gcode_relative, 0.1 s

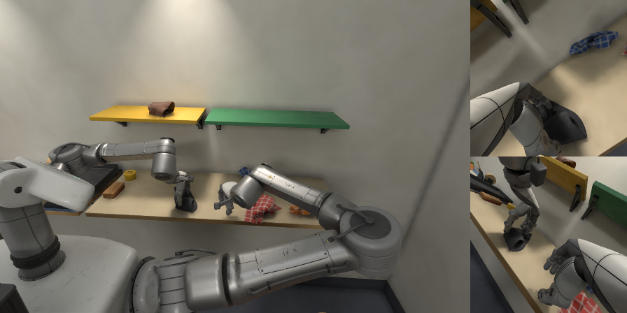R 502 -293 68, 29 11 -95, 89 35 31, 38, tips 14 24 134, 25 78 136, 6 78 135, -11 79 131. L 571 -114 55, 7 -1 -100, -100 2 -7, 65, tips 12 -10 134, 25 -91 136, 7 -91 135, -11 -92 131. Base. Camera -238 -360 622, 91 4 -42, 5 -100 2

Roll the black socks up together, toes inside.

T1 G91 G1 X0.0 Y0.0 Z0.0 A0.0 B0.0 C0.0 S37.8
T2 G91 G1 X-1.5 Y0.1 Z-3.5 A0.1 B-0.3 C-0.9 S65.6
